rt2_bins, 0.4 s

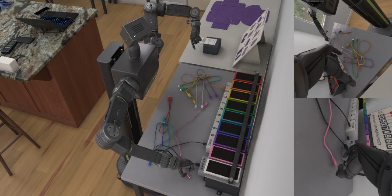R 474 -378 31, 45 -21 -87, 42 91 0, 13, tips 14 22 90, 14 58 92, 5 37 63, -8 34 56, -17 33 50. L 269 467 215, 41 -2 -91, 13 99 4, 61, tips 13 11 103, 13 -89 104, 5 -37 63, -8 -34 56, -18 -33 50. Base. Camera 712 -1091 1370, -35 61 -71, 91 39 -11

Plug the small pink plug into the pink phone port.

0 128 129 128 128 128 128 213 128 128 128 128 128 128 128 128 128 128 128 128 128 128 128 128 128 128 128 128 128 61 128 128 128 128 128 128 128 128 128 128 128 128 128 128 128 128 128 128
